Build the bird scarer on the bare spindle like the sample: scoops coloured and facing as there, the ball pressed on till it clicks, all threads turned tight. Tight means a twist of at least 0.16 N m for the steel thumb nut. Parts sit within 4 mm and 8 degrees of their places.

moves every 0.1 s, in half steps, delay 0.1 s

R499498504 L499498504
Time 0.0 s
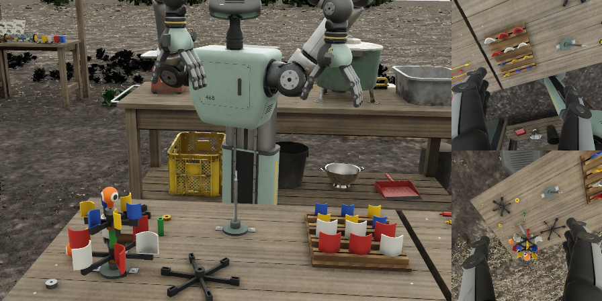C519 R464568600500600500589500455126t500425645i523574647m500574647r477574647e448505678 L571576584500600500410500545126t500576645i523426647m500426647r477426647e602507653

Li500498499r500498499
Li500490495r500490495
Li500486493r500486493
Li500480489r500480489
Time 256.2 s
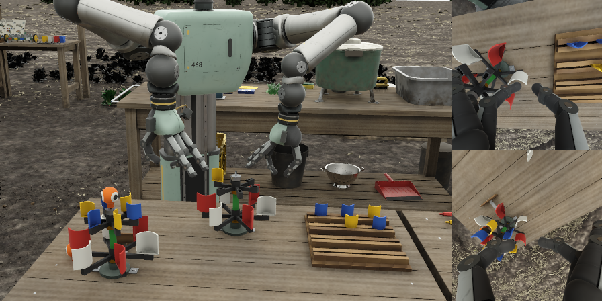C519 R462609538500600500583500445034t500473629i523602629m500525631r477601631e403515577 L544636599492600500593508464017t500518645i523398629m500483647r477404635e598527641

L578532508501586498500e517514514
L578536516501584498500e524532518
L577540527501584498500e527544521
L574546530501580498500e522544518
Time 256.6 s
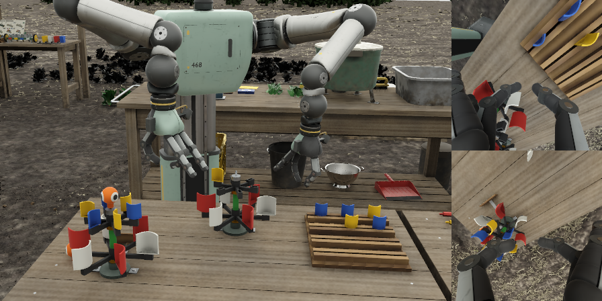C519 R462609538500600500583500445034t500473629i523602629m500525631r477601631e403515577 L563645601495600507547508412017t500518645i523398629m500483647r477404635e604533646

L567552528503574497500e519544515
L548550521504556499500e507544504
L524542511502532499500e501536498
L508526506e499522496
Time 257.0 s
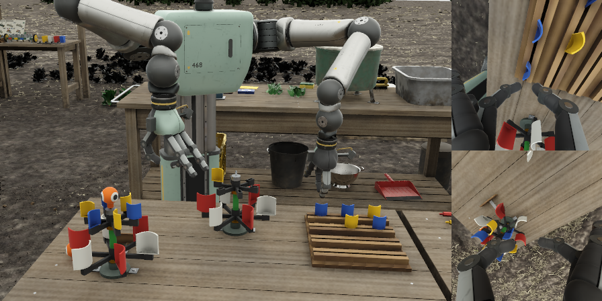C519 R462609538500600500583500445034t500473629i523602629m500525631r477601631e403516577 L575654606499599511505511401017t500518645i523398629m500483647r477404635e607539649

R499498502 Le496506495
hold
hold
L499500502
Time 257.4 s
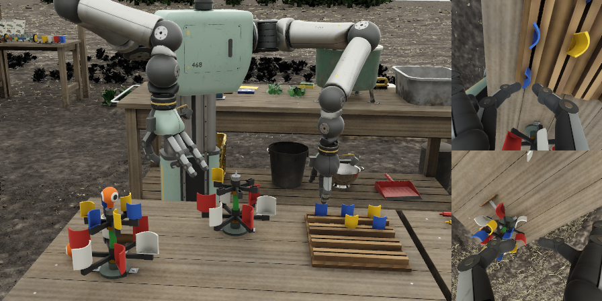C519 R462609538500600500583500445034t500473629i523602629m500525631r477601631e403515577 L576658606500599511500511401017t500518645i523398629m500483647r477404635e607542649

hold
hold
L498500501500502500500
hold
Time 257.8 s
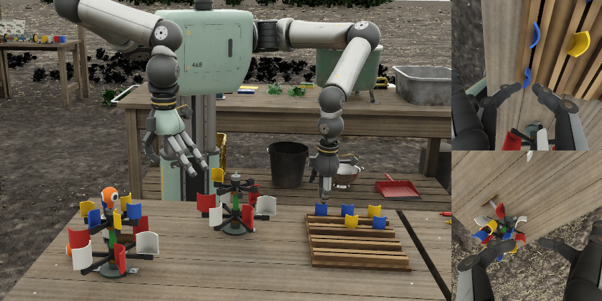C519 R462609538500600500583500445034t500473629i523602629m500525631r477601631e403515577 L576658606500599511500511401017t500518645i523398629m500483647r477404635e607542649

hold
L499498502
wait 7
L501496502
hold
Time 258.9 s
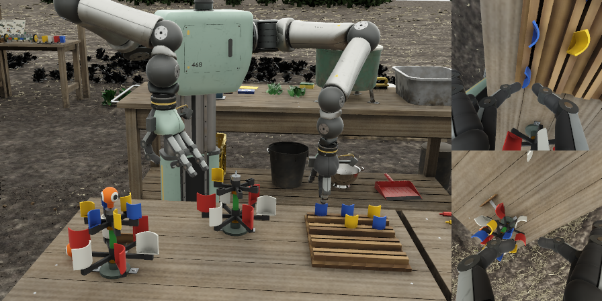C519 R462609538500600500583500445034t500473629i523602629m500525631r477601631e403515577 L576658606500599511499511401017t500518645i523398629m500483647r477404635e606542648

hold
hold
L501514504500498500500
L501530504499496498500
L501534504
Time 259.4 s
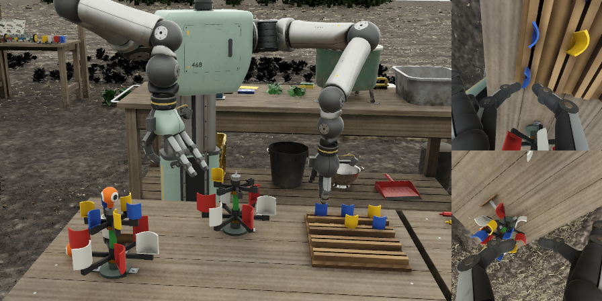C519 R462609538500600500583500445034t500473629i523602629m500525631r477601631e403515577 L576659606500599511500511401017t500518645i523398629m500483647r477404635e606542648

L499530502t500497500m500502500r500493494e496530493
L499520502t500494500m500505500
L499510502m500505500
Lt500494500m500505500
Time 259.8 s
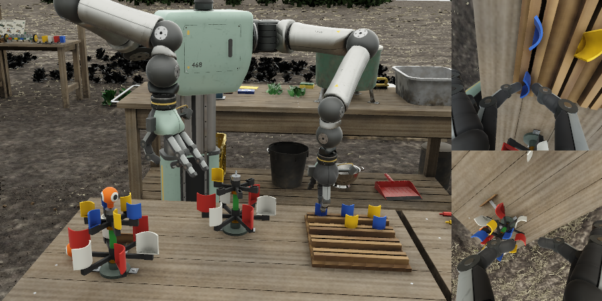C519 R462609538500600500583500445034t500473629i523602629m500525631r477601631e403515577 L576666606500599511501511401014t500516645i523398629m500485647r477401633e606548647

Lt500494500m500505500
Lt500494500m500505500
Lt500494500m500506500
Lt500498499m500502499
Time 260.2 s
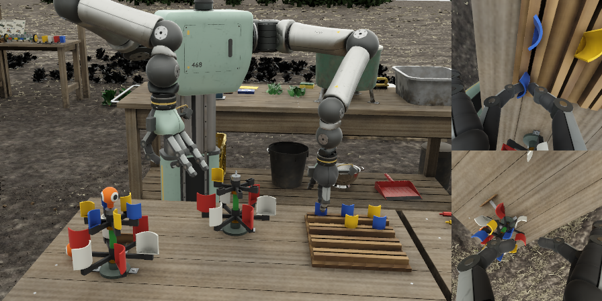C519 R462609538500600500583500445034t500473629i523602629m500525631r477601631e403515577 L576666606500599511501511401001t500510646i523398629m500491647r477399631e606548647

Lt500493496i500502502m500510495r500499499
Lt500488493i500506505m500519490r500503502
L501496504t500484491m500524486r500506505
L501484502t500485492i500506505m500523487r500507506
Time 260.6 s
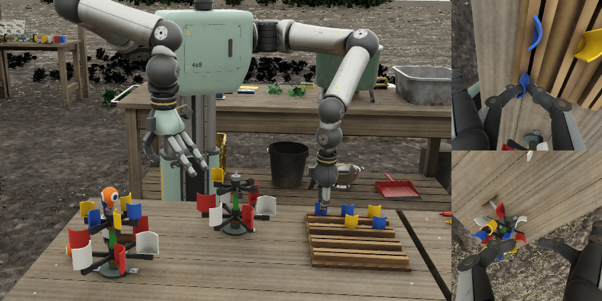C519 R462609538500600500583500445034t500473629i523602629m500525631r477601631e403515577 L576666606500599511501511401000t500508645i523401632m500492646r477402633e606548647

L498470501500502500500i500506505r500505504
L486456488499512502500i500506505r500504503
L472450471499528502500i500507505r500503502
L454450451497546503500
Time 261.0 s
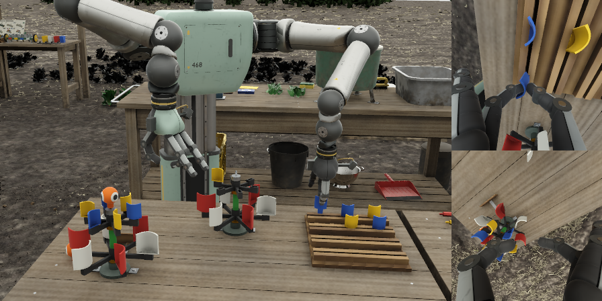C519 R462609538500600500583500445034t500473629i523602629m500525631r477601631e403515577 L574659604500600510495510401000t500508644i523407637m500492646r477409638e606545648

L440452433495562504500
L432456427496568501500i500502501r500502501
L428458428496570501500i500503501r500503502
L424458437494572502500
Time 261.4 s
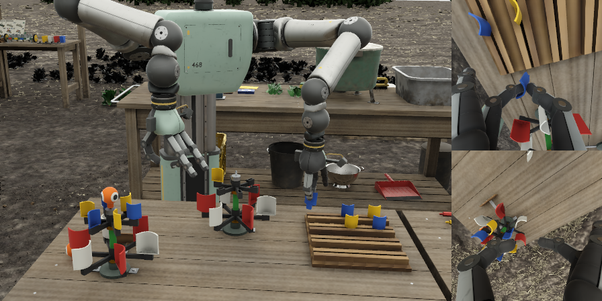C519 R462609538500600500583500445034t500473629i523602629m500525631r477601631e403515577 L560648587502600507445507416000t500508644i523413641m500492646r477412640e593536634

L422456449494574502500t500486493i500504502r500503502e430460455
L421456461496574501500i500506503r500501501
L418456471496576501500
L414456485496576499500
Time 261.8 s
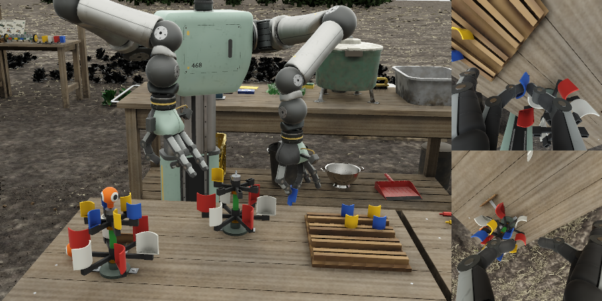C519 R462609538500600500583500445034t500473629i523602629m500525631r477601631e403516578 L545640578504600503412504452000t500508644i523417643m500492646r477413642e582530627

L411456498496576499500i500504502r500498499
L407454512498576499500
L406456522497574497500
L406458535497572497500
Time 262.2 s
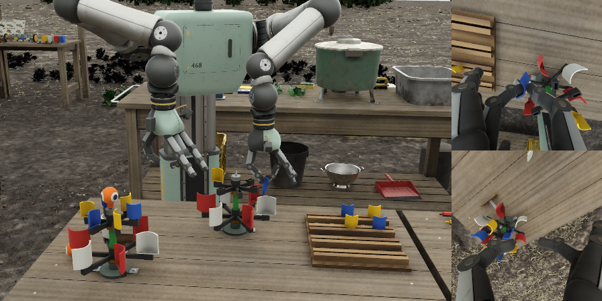C519 R462609538500600500583500445034t500473629i523602629m500525631r477601631e403516578 L525631578505600498400505507000t500508644i523422645m500492646r477412641e569521623

L407460543499570496500
L411468544499566496500
L419478542498562494500
L441496533499546496500
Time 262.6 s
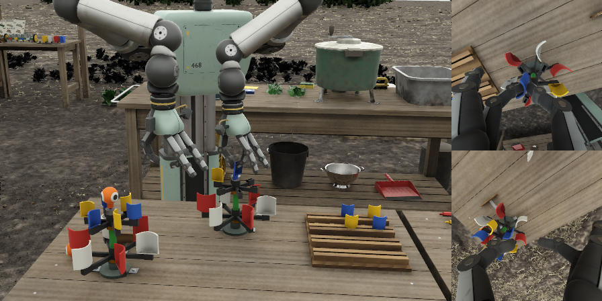C519 R462609538500600500583500445034t500473629i523602629m500525631r477601631e403516577 L503623586507600493420510560000t500508644i523422645m500493646r477412641e552510622

L463512522499530498500
L485516511
L497514505
L501510502501500502500
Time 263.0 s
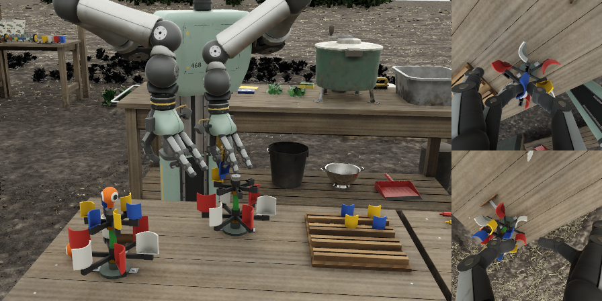C519 R462609538500600500583500445034t500473629i523602629m500525631r477601631e403516577 L498626589507599492429511570000t500508644i523422645m500493646r477412641e547511621

L501508504
L501504504500500500500
hold
hold
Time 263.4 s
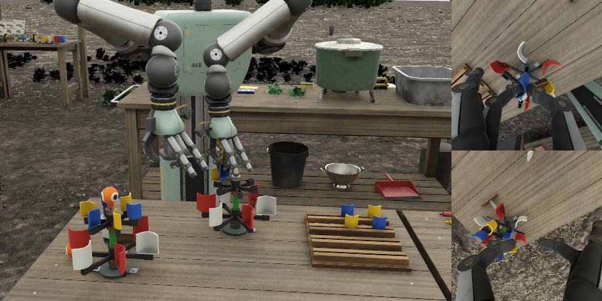C519 R462609538500600500583500445034t500473629i523602629m500525631r477601631e403516577 L498628589507599493430510570000t500508644i523422645m500493646r477412641e547512621

hold
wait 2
L503498503
hold
hold
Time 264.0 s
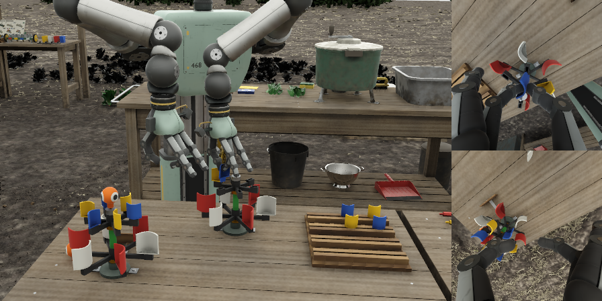C519 R462609538500600500583500445034t500473629i523602629m500525631r477601631e403516577 L498628589507599493430510570000t500508644i523422645m500493646r477412641e547512621

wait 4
L501500502498498499500
L498502499494498495500
L493504498492496494500
L491506497492494494500
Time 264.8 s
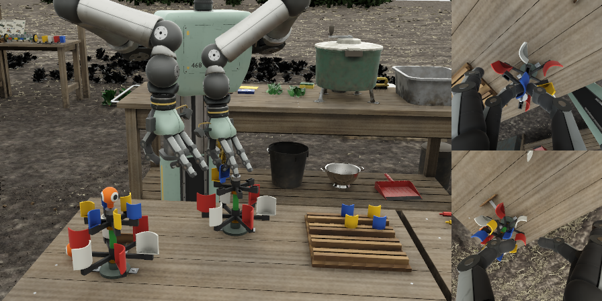C519 R462609538500600500583500445034t500473629i523602629m500525631r477601631e403516577 L497628588510599489429514569000t500508644i523422645m500493646r477412641e545513620

L493506496493494496500
L497506497494496495500
L500508500
L501510502
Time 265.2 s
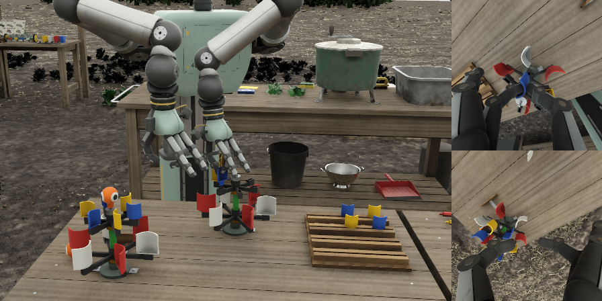C519 R462609538500600500583500445034t500473629i523602629m500525631r477601631e403516577 L496630587513598486427519566000t500508644i523422645m500493646r477412641e541513619

L501512504
L499512504
L499512504
L501514502498498501500e504520493
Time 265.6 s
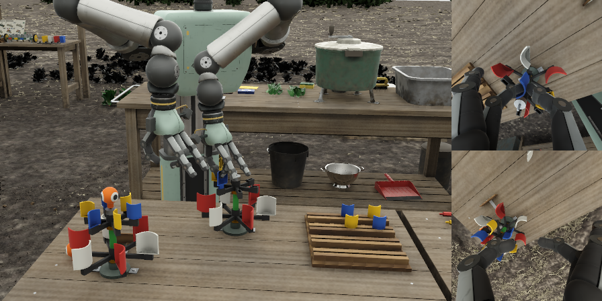C519 R462609538500600500583500445034t500473629i523602629m500525631r477601631e403516577 L496633587513598486427519566000t500508644i523422645m500493646r477412641e540515619

L501512502e510526491
L501508504e506524492
Le505512496
L501500504
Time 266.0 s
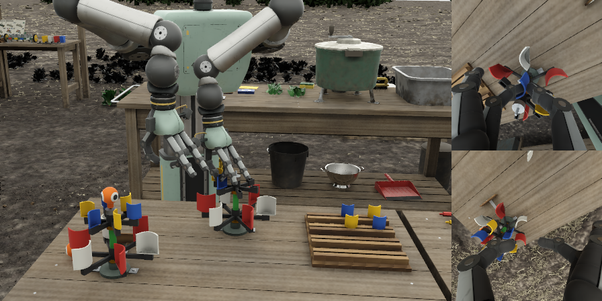C519 R462609538500600500583500445034t500473629i523602629m500525631r477601631e403515577 L496635587513598486427519565000t500508644i523422645m500493646r477412641e541519617

hold
hold
Lt500493497m500512494
Lt500501500m500501500r500499500
Lm500499500
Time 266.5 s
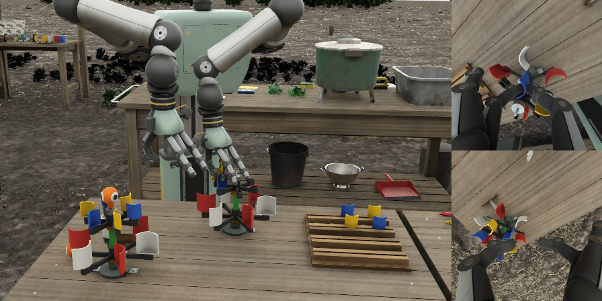C519 R462609538500600500583500445034t500473629i523602629m500525631r477601631e403515577 L496635587513598486427519565000t500508644i523422645m500492646r477412641e542520617

hold
Lt500500499m500500499
Lt500501499m500499499r500501501
Lt500505500i500498499m500496500r500499500
